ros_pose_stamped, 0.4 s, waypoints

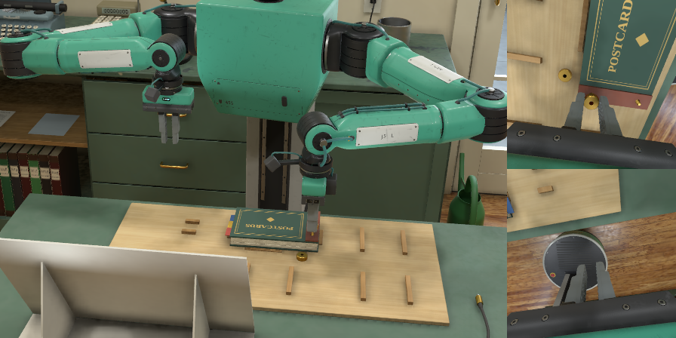R 381 -142 153, -1 0 -100, 18 -98 0, 15. L 517 234 70, -1 1 -100, -99 -16 1, 22. Base. Camera 1910 500 915, -86 -24 -45, -28 96 2
right_pose: {position: {x: 0.3814, y: -0.1417, z: 0.1532}, orientation: {x: 0.996, y: 0.089, z: -0.003, w: 0.001}}
right_gripper: {position: 0.0151}
left_pose: {position: {x: 0.5172, y: 0.2345, z: 0.0698}, orientation: {x: 0.763, y: -0.647, z: -0.005, w: 0.001}}
left_gripper: {position: 0.0217}
base: {forward: 0.0000, left: 0.0000, turn_left: 0.000}

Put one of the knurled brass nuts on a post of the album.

right_pose: {position: {x: 0.3813, y: -0.1426, z: 0.1526}, orientation: {x: 0.996, y: 0.089, z: -0.003, w: 0.000}}
left_pose: {position: {x: 0.5170, y: 0.2345, z: 0.0643}, orientation: {x: 0.762, y: -0.648, z: -0.006, w: 0.002}}
left_gripper: {position: 0.0000}
base: {forward: 0.0001, left: 0.0003, turn_left: 0.000}
